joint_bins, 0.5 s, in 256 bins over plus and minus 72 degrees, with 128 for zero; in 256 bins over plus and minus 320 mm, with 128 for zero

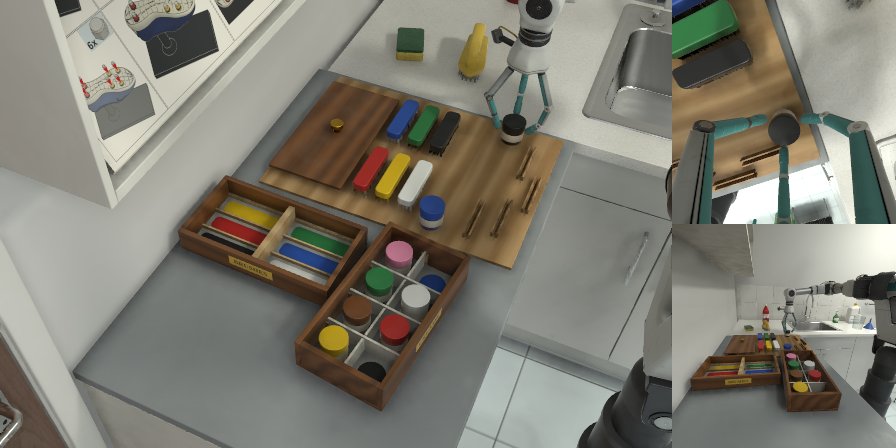R joints 84 107 -92 101 -90 81 -36, 297 -589 57, 0 0 -100, -87 -50 0, 59, tips 0 -36 199, 31 18 199, -31 18 199. Torso joints 419. Base. Camera 301 682 1087, 20 -64 -74, -96 -29 0

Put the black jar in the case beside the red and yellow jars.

128 128 128 128 128 128 128 69 128 130 128 126 127 128 130 127 128 128 128 128 128
